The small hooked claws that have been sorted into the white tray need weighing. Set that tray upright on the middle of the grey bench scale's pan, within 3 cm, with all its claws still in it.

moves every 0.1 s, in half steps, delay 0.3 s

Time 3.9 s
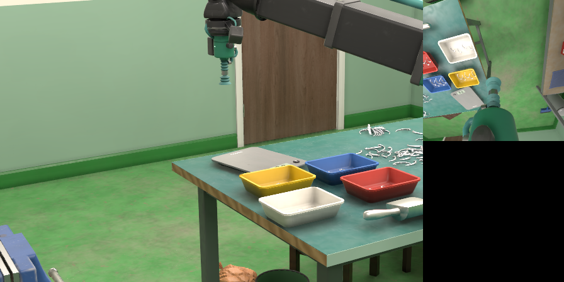C515 R500565590500600500411500454040e520523577

hold
R507508502
R518522506
R534542511
R550560514
R559574517
R565578520
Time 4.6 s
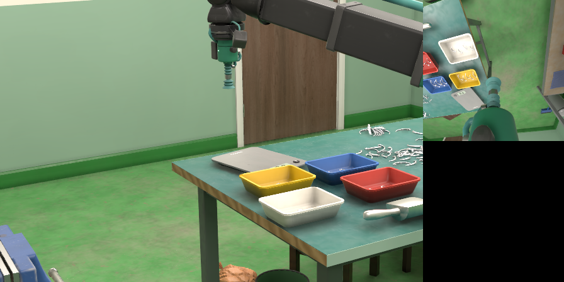C515 R504570592500600500411500454040e524528578

R567582521
R569584522
R569584522
R567584521
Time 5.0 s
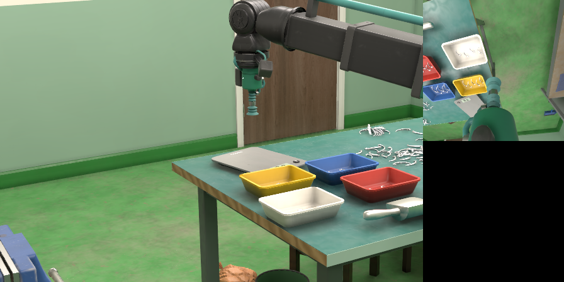C515 R519588596500600500411500454040e537542580

R567584521
R565586520
R558584518
R551586516
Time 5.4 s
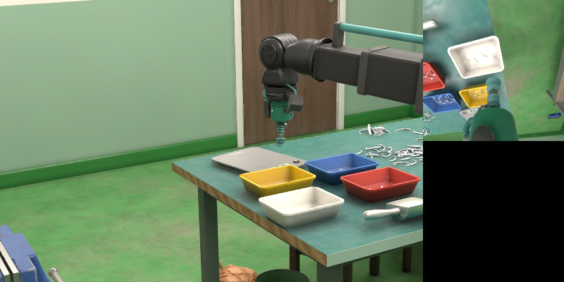C515 R532604600500600500411500454040e550558583

R534572511
R521558507
R510532503
R503512500
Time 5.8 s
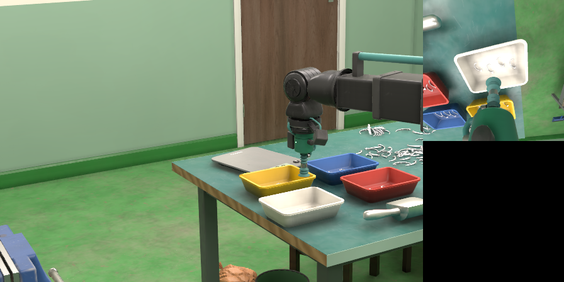C515 R542622603500600500411500454040e560572585

hold
hold
R499502498
R498516488
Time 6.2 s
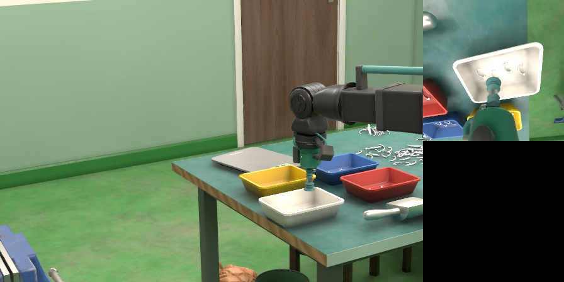C515 R543626603500600500411500454040e561576585

R497534480
R499556483
R499570493
R500560500
R500538500500500500460
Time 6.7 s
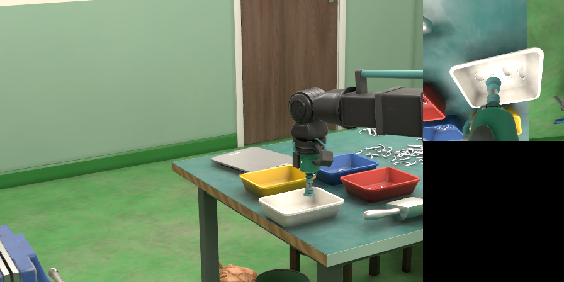C515 R543631601500600500411500454040e560582582

R500522500
R500512500
hold
hold
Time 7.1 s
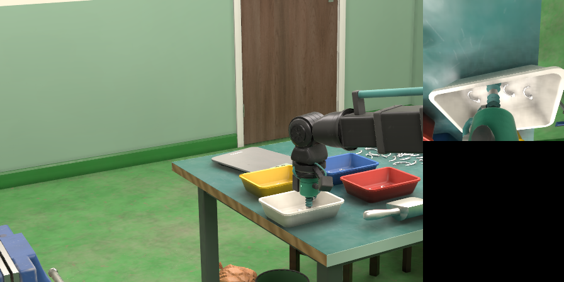C515 R543642600500600500411500454040e560590582

hold
R500492500
R500478500
R500450500
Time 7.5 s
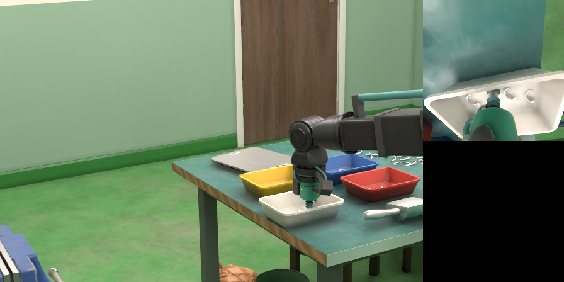C515 R543643600500600500411500454000e560590582

R500430500
R500434500
R500446500
R501470502
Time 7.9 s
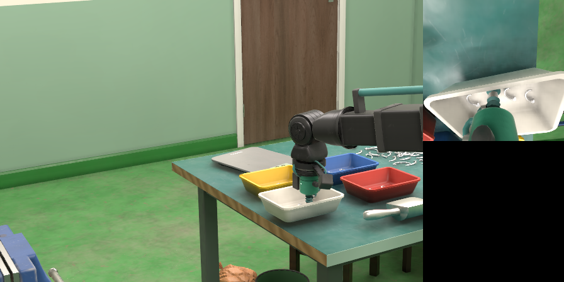C515 R543636600500600500411500454000e560582582

hold
R500498500
hold
R500498503
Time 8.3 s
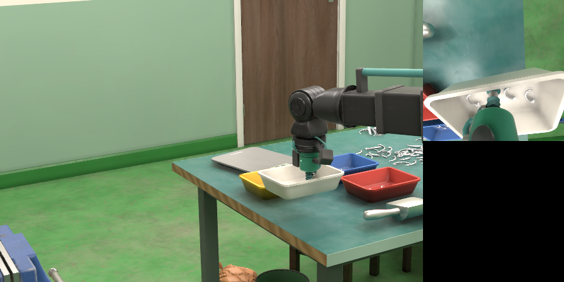C515 R543627600500600500411500454000e560576582

R497496515
R494494531
R489492554500498500500
R486490575500496500500
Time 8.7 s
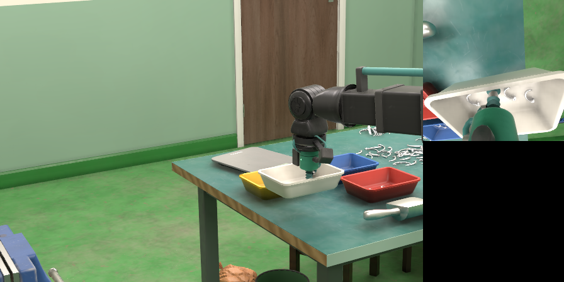C515 R542626602500600500411500454000e560576584

R481490592500494500500
R480492600500494500500
R478494604501494502500
R479498606503492500500
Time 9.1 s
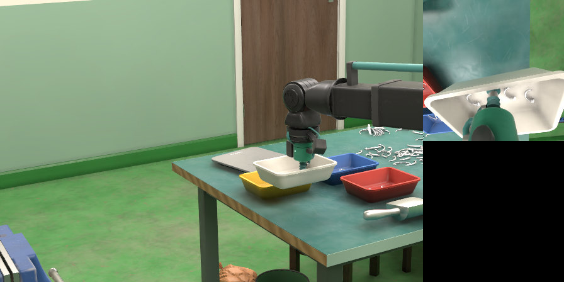C515 R539624619500600500413500451000e556575597

R479498606502492499500
R478500604500494500500
R478500604500494500500
R480500603501492502500
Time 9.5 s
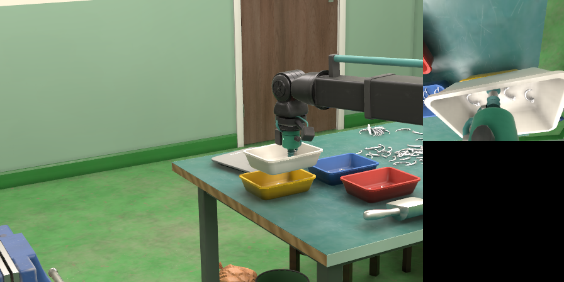C515 R535624641500600500415500447000e551574618

R480498603501492502500
R479498606500494500500
R479500606502494499500
R480500603502492499500
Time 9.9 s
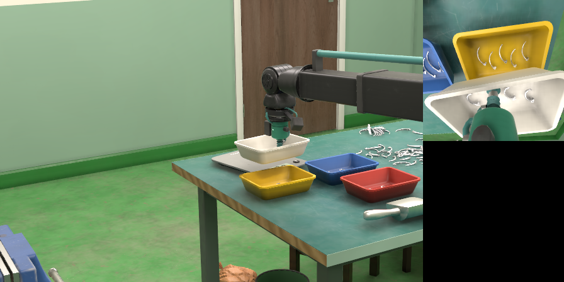C515 R531624663500600500418500442000e546575640

R479500606501492502500
R480504603501494502500
R481522586500496500500
R486538570500496500500
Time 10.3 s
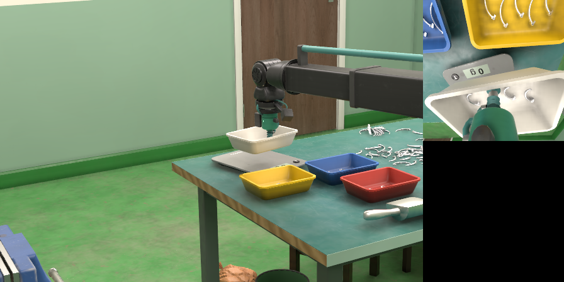C515 R527624686500600500421500438000e541575662

R492542542
R498534517
R500520503
hold
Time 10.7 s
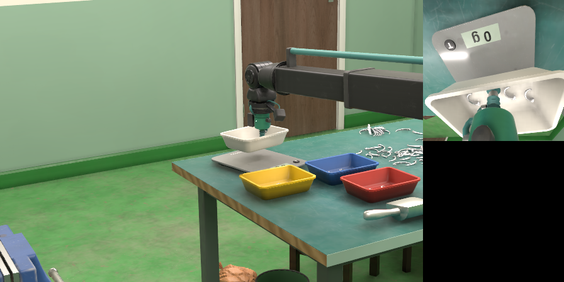C515 R524631698500600500423500436000e537580676

hold
hold
hold
R500512500
R500524500
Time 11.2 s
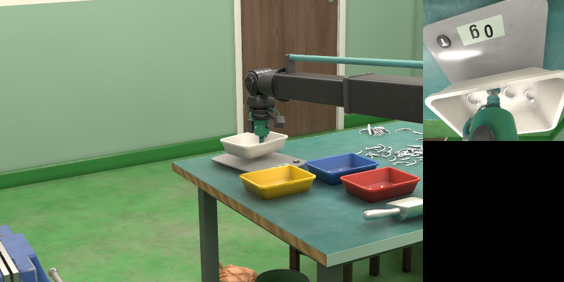C515 R524633698500600500423500436000e537583677

R500526500
R500520500500500500530
R500510500
hold
hold
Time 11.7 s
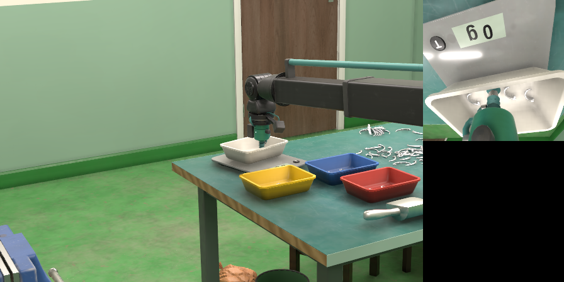C515 R524637698500600500423500436000e537587677

hold
hold
hold
hold
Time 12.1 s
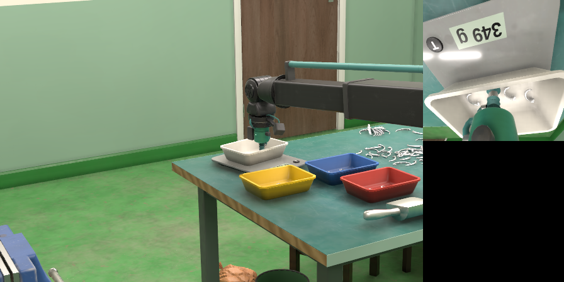C515 R524638698500600500423500436040e537587677

R500492500
R500478500
R500450500
R500422500
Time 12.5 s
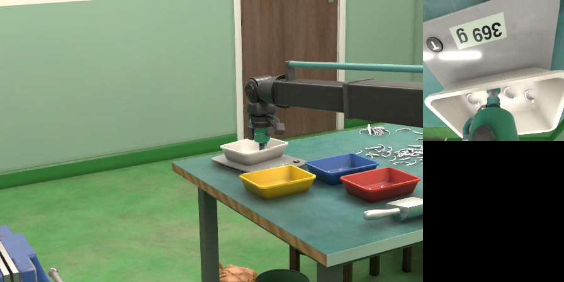C515 R524637698500600500423500436040e537587677

R500398500
R500394500
R500414500
R500436500
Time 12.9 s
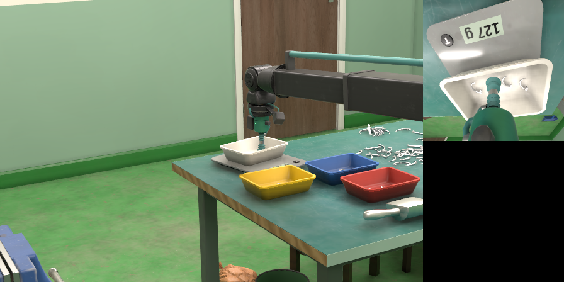C515 R524625698500600500423500436040e537573677

R500468500
R500488500
R500500500
hold
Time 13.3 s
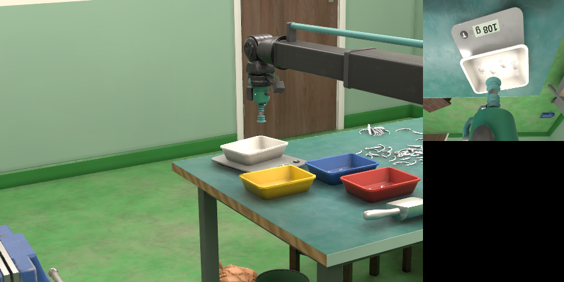C515 R524608698500600500423500436040e537561677

hold
hold
hold
hold
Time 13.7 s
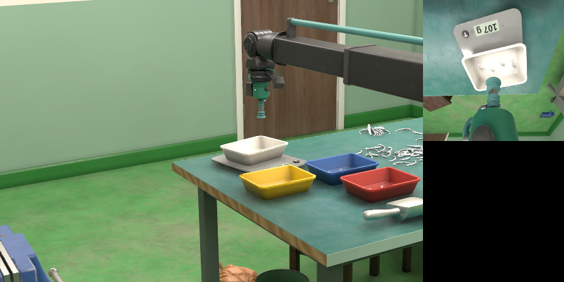C515 R524608698500600500423500436040e537561677

hold
hold
hold
hold
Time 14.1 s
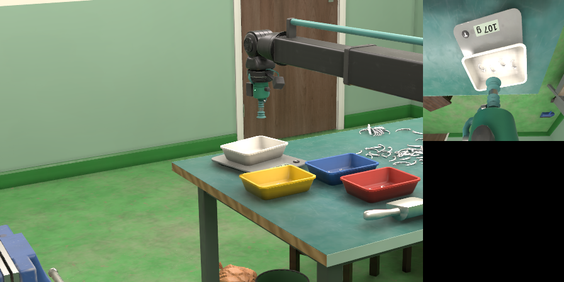C515 R524608698500600500423500436040e537561677

hold
hold
hold
hold
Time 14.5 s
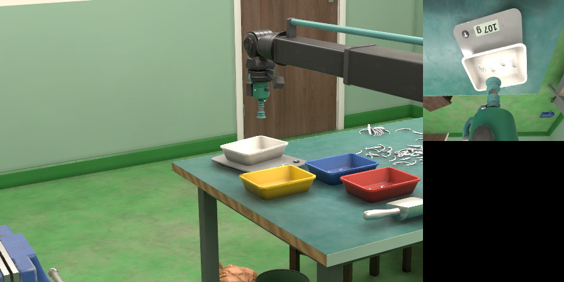C515 R524608698500600500423500436040e537561677

done
